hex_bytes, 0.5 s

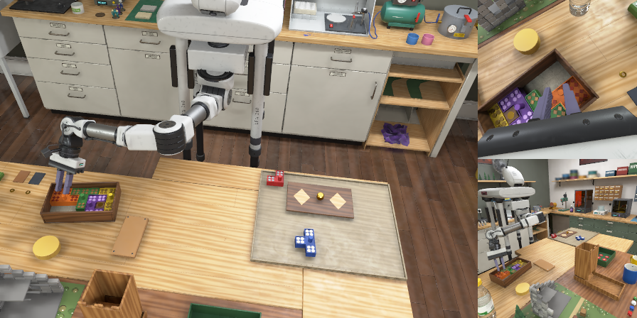R -571 1061 961, -22 83 -52, -92 1 40, 23. Base. Camera 1137, 2 68 73, 100 -3 0

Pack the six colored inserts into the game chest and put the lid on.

86370C7C38197E07AEBAF800800800
